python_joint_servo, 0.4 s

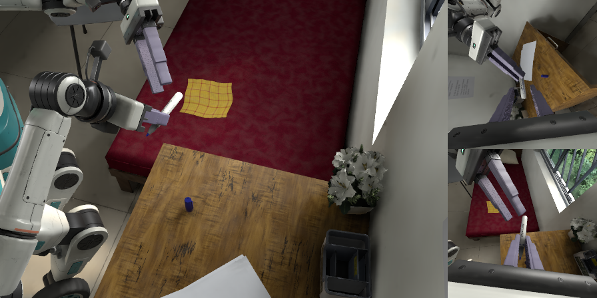R joints 73 93 -40 133 -82 78 12, 408 -315 251, 59 20 -78, 48 -86 14, 15. L joints 72 -6 -47 74 -93 72 -103, 445 -250 270, -12 -87 -48, -23 50 -84, 44. Torso joints 242. Camera 270 -845 908, 27 50 -82, 87 -49 -1
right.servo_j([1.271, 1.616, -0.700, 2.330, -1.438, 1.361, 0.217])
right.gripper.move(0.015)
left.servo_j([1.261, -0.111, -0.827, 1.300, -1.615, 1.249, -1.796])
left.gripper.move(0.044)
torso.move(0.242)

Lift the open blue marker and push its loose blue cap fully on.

right.servo_j([1.276, 1.609, -0.694, 2.331, -1.437, 1.370, 0.214])
right.gripper.move(0.000)
left.servo_j([1.262, -0.114, -0.832, 1.302, -1.627, 1.238, -1.794])
